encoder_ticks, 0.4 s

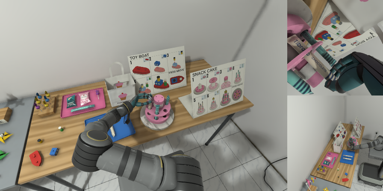R joints -65 69 -49 103 -51 58 53, 472 -59 180, -27 -96 -1, 96 -27 0, 16, tips 13 24 105, 18 52 105, 3 53 105. Torso joints 563. Base. Camera 14 134 773, 63 -22 -75, -33 -94 0
1313,2837,1487,3218,1471,2704,2646,16,13,24,105,18,52,105,3,53,105,563,0,0,2048

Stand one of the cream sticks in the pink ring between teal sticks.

1321,2853,1500,3208,1479,2700,2655,1,13,30,104,18,49,105,3,50,105,563,0,0,2048
